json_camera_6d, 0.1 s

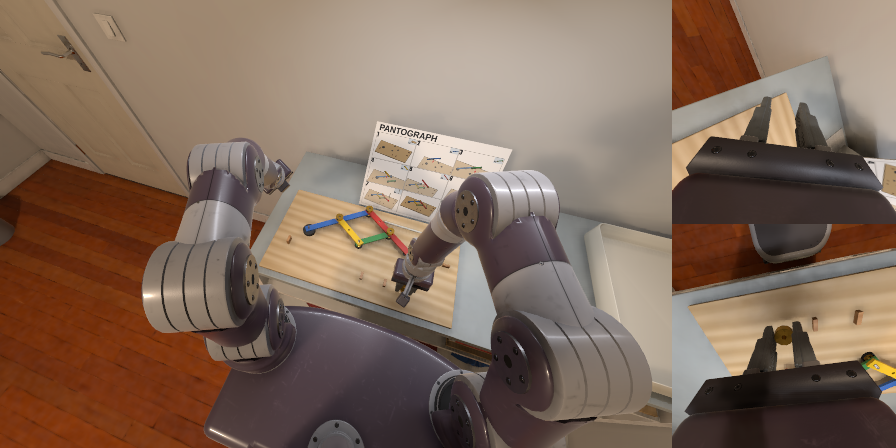R 196 182 782, 0 54 84, -95 -26 17, 25. L -179 -142 877, -5 -8 100, 72 -69 -2, 36. Base. Head 19 57. Camera 837, 0 -54 -84
{"right": {"position": [0.196, 0.182, 0.782], "rotation": [-0.312, 0.797, -0.517, -0.950, -0.263, 0.168], "gripper": 0.025}, "left": {"position": [-0.179, -0.142, 0.877], "rotation": [-0.689, -0.719, -0.093, 0.724, -0.690, -0.025], "gripper": 0.036}, "base": [0.000, 0.000, 0.000], "head": [0.332, 0.996]}

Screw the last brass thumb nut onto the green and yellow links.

{"right": {"position": [0.193, 0.179, 0.784], "rotation": [-0.236, 0.815, -0.529, -0.972, -0.199, 0.128], "gripper": 0.000}, "left": {"position": [-0.179, -0.142, 0.878], "rotation": [-0.688, -0.719, -0.093, 0.724, -0.690, -0.025], "gripper": 0.036}, "base": [0.000, 0.000, 0.000], "head": [0.333, 0.996]}
